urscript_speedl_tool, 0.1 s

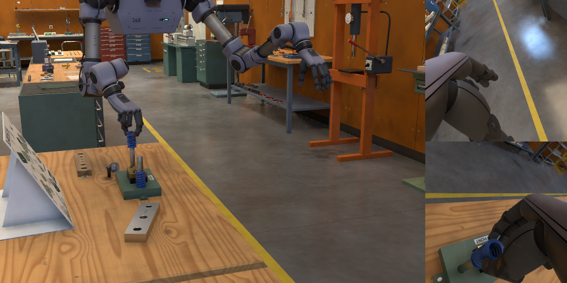R -284 400 1717, 1 100 0, 84 0 -54, 25, tips 15 26 124, 22 66 125, 5 66 125, -12 42 56, -28 39 51. L 364 279 1941, 0 100 0, -48 0 88, 96, tips 15 12 123, 26 -105 124, 5 -106 125, -16 -106 122, -40 -102 103. Base. Camera 571, 0 25 97, 100 1 0

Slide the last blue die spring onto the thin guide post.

speedl(in_tool([-0.004, 0.006, 0.108, 0.00, 0.00, 0.00]), a=5) # right
rq_move(227) # right
set_thumb([0.000, 0.000, 0.000]) # right
set_index([0.000, 0.000, 0.000]) # right
set_middle([0.000, 0.000, 0.000]) # right
set_ring([0.000, 0.000, 0.000]) # right
set_little([0.000, 0.000, 0.000]) # right
speedl(in_tool([0.000, 0.000, 0.000, 0.00, 0.00, 0.00]), a=5) # left
rq_move(0) # left
set_thumb([0.000, 0.000, 0.000]) # left
set_index([0.000, 0.000, 0.000]) # left
set_middle([0.000, 0.000, 0.000]) # left
set_ring([0.000, 0.000, 0.000]) # left
set_little([0.000, 0.000, 0.000]) # left
set_base([0.000, 0.000, 0.00])
